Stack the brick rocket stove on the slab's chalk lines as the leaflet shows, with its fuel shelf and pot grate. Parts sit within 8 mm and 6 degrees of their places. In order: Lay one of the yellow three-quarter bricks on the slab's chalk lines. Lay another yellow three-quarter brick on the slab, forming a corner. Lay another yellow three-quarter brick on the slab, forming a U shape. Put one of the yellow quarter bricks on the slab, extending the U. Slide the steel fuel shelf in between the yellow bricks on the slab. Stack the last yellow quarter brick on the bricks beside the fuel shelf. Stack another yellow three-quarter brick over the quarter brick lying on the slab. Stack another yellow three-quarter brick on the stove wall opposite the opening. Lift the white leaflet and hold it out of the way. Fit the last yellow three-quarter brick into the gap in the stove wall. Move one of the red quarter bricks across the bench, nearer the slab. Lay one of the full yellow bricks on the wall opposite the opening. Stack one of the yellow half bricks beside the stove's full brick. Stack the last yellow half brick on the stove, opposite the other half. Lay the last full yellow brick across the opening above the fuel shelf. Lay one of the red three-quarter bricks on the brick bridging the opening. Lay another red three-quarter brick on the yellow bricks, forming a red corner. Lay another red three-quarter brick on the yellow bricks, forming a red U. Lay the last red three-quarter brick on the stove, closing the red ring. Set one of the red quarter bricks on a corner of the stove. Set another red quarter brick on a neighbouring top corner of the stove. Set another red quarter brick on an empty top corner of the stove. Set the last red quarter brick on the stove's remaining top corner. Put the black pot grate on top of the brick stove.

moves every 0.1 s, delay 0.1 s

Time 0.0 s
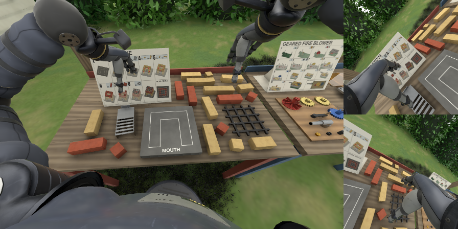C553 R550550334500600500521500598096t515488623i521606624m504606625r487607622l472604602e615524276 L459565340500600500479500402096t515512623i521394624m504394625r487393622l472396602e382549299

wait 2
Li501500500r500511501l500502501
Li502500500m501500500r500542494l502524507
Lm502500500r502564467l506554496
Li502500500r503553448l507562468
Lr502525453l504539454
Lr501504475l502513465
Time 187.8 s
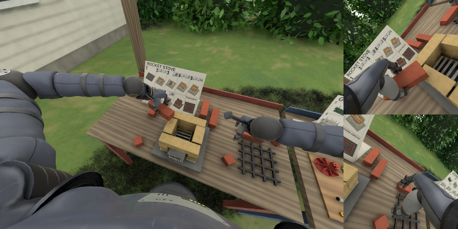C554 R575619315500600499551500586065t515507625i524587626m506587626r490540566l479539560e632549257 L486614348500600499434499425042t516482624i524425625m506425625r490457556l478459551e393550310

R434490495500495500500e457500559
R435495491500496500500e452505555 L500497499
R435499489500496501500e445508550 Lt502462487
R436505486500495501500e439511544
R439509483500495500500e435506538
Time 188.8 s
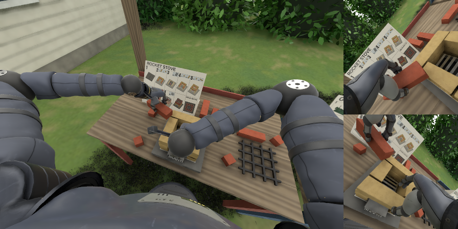C554 R513620305501600499538501593065t515507625i524587626m506587626r490540566l479539560e578554303 L484615349499600500434499425042t515482624i524425625m506425625r490457556l478459551e392550309

hold
hold
hold
hold
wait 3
R501505499
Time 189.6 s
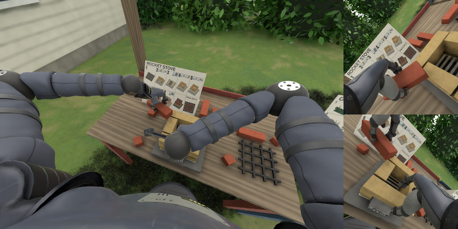C554 R511621304500600499537501593065t515507625i524587626m506587626r490540566l479539560e576555304 L484614349499600500434499425042t515482624i524425625m506425625r490457556l478459551e392550309

R501510499
R501515500
R501518500t500503500i500497500m500496500
R500516499t500511500i500489500m500488500
R500512499t500511500m500488500
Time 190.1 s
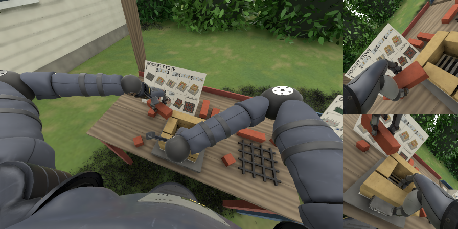C554 R511628304501600499537501593062t515508625i524585626m506585626r490540566l479539560e575559303 L484614349499600500434499425042t515482624i524425625m506425625r490457556l478459551e392550309

R500507499t500511500i500489500m500487500
R500503499t500510500m500499500
Rt500506499i499496499m500495498 Lt502463487
Rt502524494i499488497m500488495r500501498l500501498
Rt504538487i498479495m499479492r500500497l501500497
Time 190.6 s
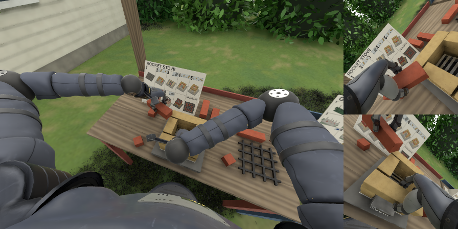C554 R511631304500600499537501593044t515517625i524576626m506576626r490540566l478539560e575561303 L484614349499600500434499425042t515482624i524425625m506425625r490457556l478459551e392550309

Rt504542484i498477494m499477492l501501497
Rt504543483i497475493m499476491r500500497l501501497
Rr500500497
Rl500500498
Rr500500497l500500498
